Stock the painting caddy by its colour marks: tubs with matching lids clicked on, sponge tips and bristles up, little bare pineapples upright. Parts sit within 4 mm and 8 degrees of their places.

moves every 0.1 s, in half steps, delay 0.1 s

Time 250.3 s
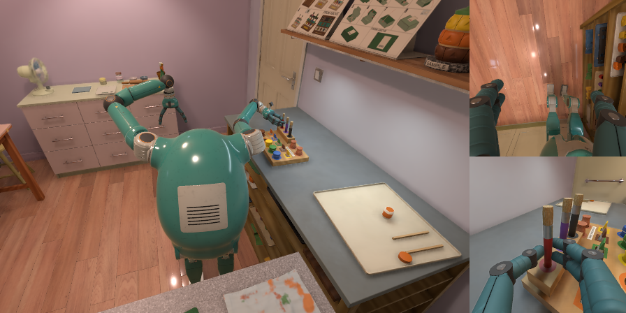C535 R573672599572526435434495425007t500487645i512512647m488512647e506663567 L405661577499600499599501512126t500575645i512426647m488426647e347617532

Rt500502499i500498499m500498499
Rt500499500i500501500m500501500
Rt500498500i500502500m500502500
Rt500497500i500504500m500503500
Rt500496500i500505500m500504500
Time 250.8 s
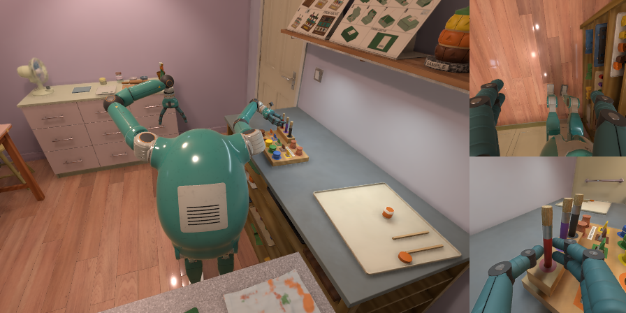C535 R573672599572526435434495425011t500485646i512514647m488514647e506663567 L405661577499600499599501512126t500575645i512426647m488426647e347617532

Rt500495500i500506500m500506500
Ri500504500m500504500
hold
hold
R499498502
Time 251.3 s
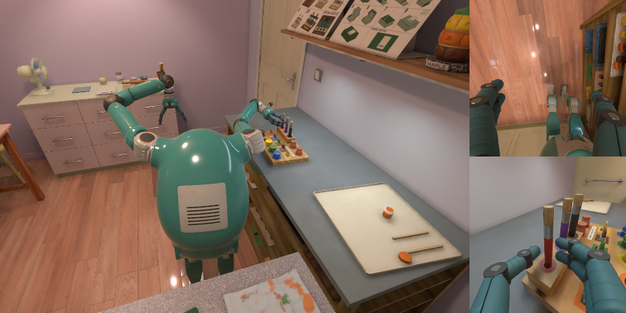C535 R573672599572526435434495425022t500480646i512520647m488519647e506663567 L405661577499600499599501512126t500575645i512426647m488426647e347617532

R487494513498500499500
R475486524
R480460517
R492430506
R496412502
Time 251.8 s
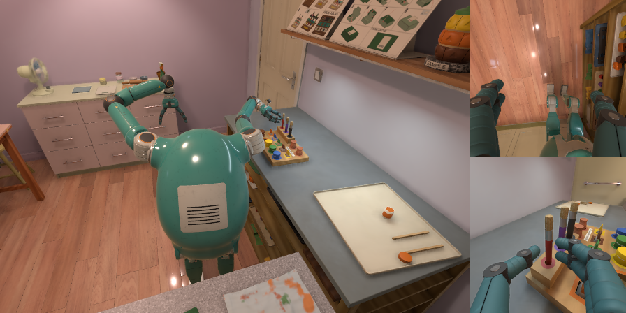C535 R569666603572525435434495425022t500480646i512520647m488519647e508658568 L405661577499600499599501512126t500575645i512426647m488426647e347617532

R499408502
R500422500
R498442499
R498470499
R500490500
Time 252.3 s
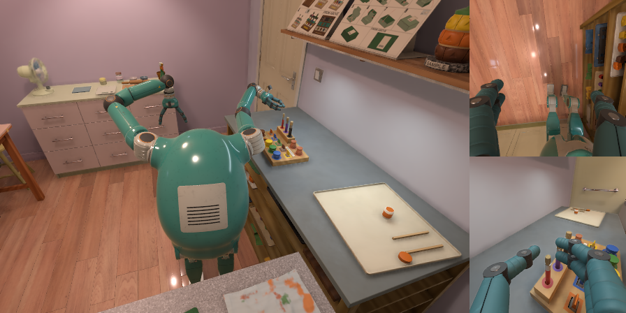C535 R569646603572525435434495425022t500480646i512520647m488519647e508647570 L405661577499600499599501512126t500575645i512426647m488426647e347617532

hold
hold
B500500499
B498499494
B495497483
B492496470
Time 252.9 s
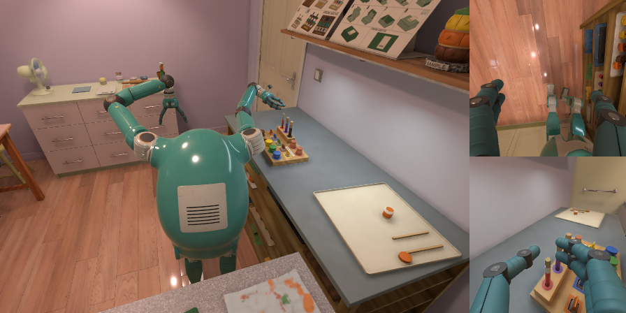C535 R570645602571525435434495425022t500480646i512520647m488519647e509646569 L405661577500600499599501511126t500575645i512426647m488426647e348617533

B490495458
B487493448
B484492439
B482491433
B481491428
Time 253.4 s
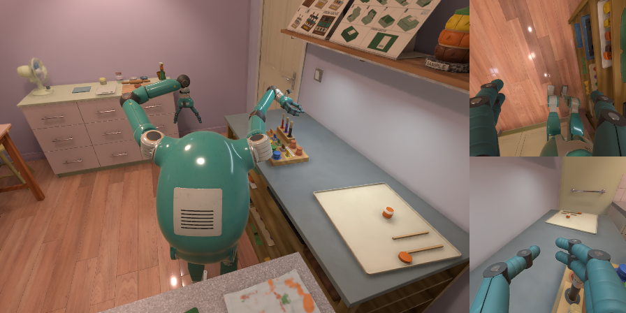C535 R596645575559525423422495438022t500480646i512520647m488519647e531646553 L430661579499600499600501494126t500575645i512426647m488426647e366617545

B480491425
R500500500 B480491424
B481490426
B482491429
B483492435
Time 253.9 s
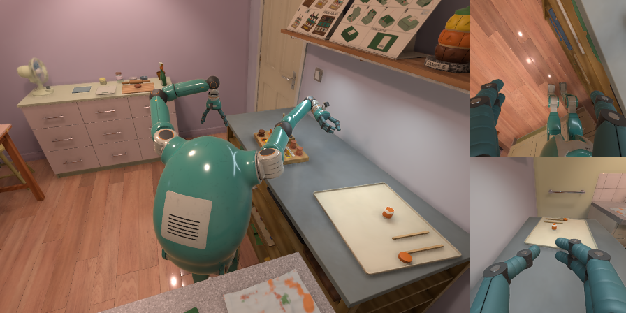C535 R629645521535525410408495462022t500480646i512520647m488519647e560646519 L470661572499600499594501466126t500575645i512426647m488426647e399617557

B485493443
B488494452
B491495462
B493496474
B496498486
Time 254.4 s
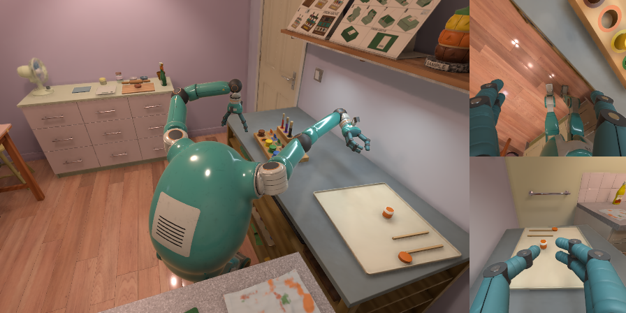C535 R642645478516525405402495482022t500480646i512520647m488519647e574646490 L498661560499600500585501448126t500575645i512426647m488426647e425617561

hold
hold
hold
hold
hold
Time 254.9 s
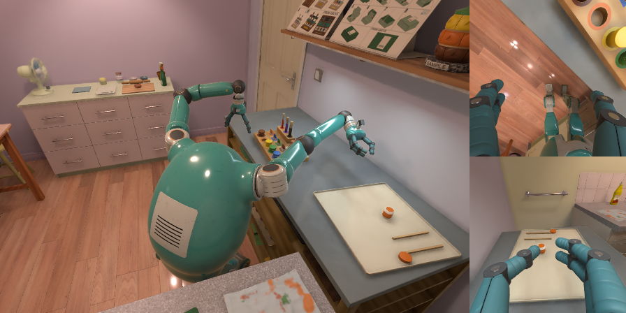C535 R643645473514525404401495484022t500480646i512520647m488519647e576646486 L500661558499600500584501446126t500575645i512426647m488426647e428617561

hold
hold
R501502480504500501500t500496500i500503500m500504500
R503506456512500502500t500488500i500511500m500512500
R503512427519500503500t500488500i500511500
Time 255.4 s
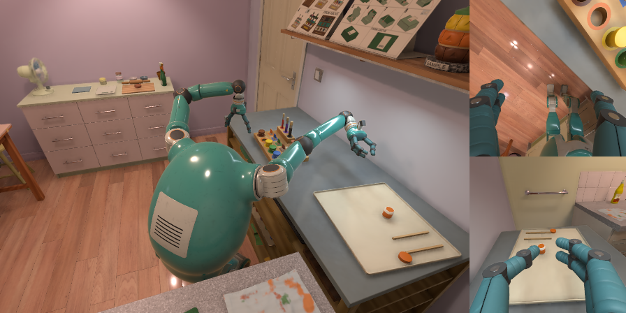C535 R644646470514527405401495484026t500478646i512521647m488521647e575647487 L501661558499600500584501446126t500575645i512426647m488426647e428617560

R504514407526500503500
R505516397533500504500
R505518394536500504500
R505518397536502504500
R505518400537502505500
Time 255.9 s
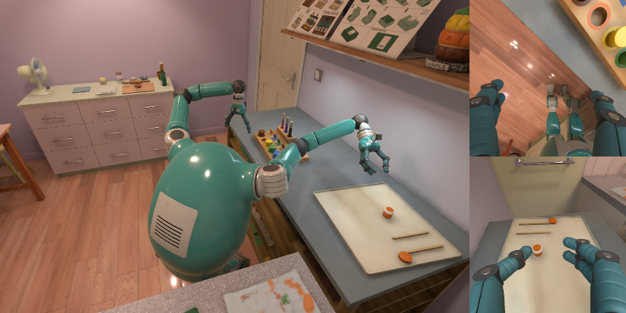C535 R645651444512553416402496483046t500467646i512531647m488531647e569652490 L501661558499600500584501446126t500575645i512426647m488426647e428617561

R507518404537500505500
R506520409536500504500
R505522410537502502500
R505522410539502504500
R506524409537500505500
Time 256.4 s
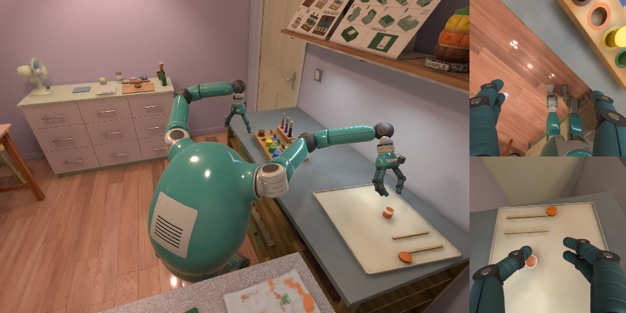C535 R646657418509580440401498484047t500467646i512531647m488531647e578641485 L501661558499600500584501446126t500575645i512426647m488426647e428617560

R506528409537500505500
R506532409537500505500
R504536407536502504500
R506544406536502504500
R506552406536500504500
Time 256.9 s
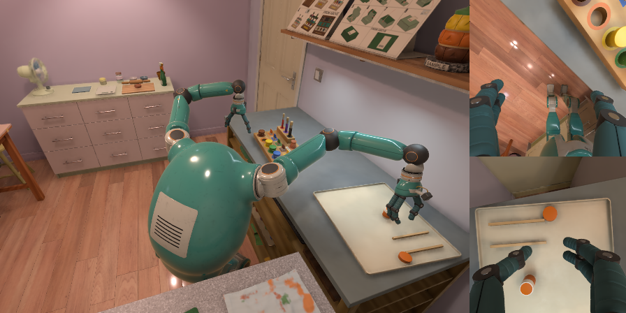C535 R647666394504596472401499484047t500467646i512531647m488531647e594626467 L501661558499600500584501446126t500575645i512426647m488426647e428617561

R505562416533500504500
R504570430529500503500
R503562456522502502500
R502546478512502502500
R499524494504500501500
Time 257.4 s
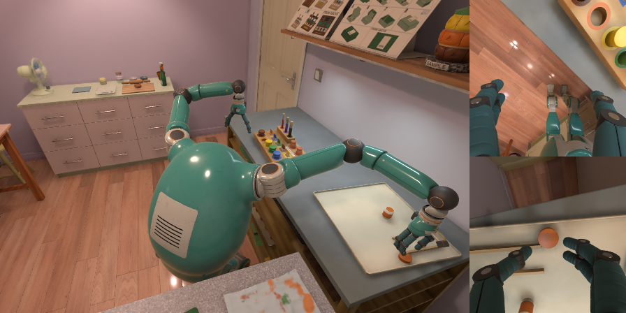C535 R648683376500600499401500485047t500467646i512531647m488531647e606622440 L501661558499600500584501446126t500575645i512426647m488426647e428617561

R498508499
hold
hold
R503514500
R504526498501500498500
R503530497
